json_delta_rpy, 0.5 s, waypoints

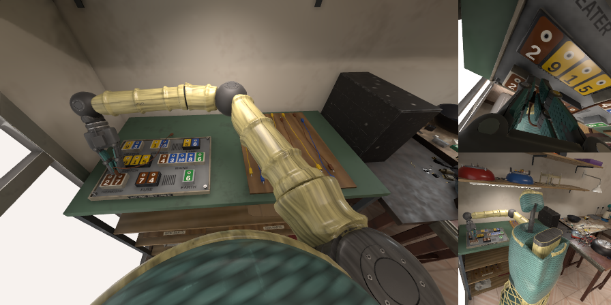R 622 227 68, -50 -1 -87, 3 -100 0, 11. Base. Head -22 46. Camera 125 -31 527, 64 -26 -72, -38 -93 0

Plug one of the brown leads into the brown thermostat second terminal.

{"arm": {"position": {"x": -0.5, "y": -0.4, "z": -3.7}, "rotation": {"roll": -0.1, "pitch": -0.1, "yaw": 0.1}, "grip": 0.00}, "head": {"pan": 0.2, "tilt": 0.0}}
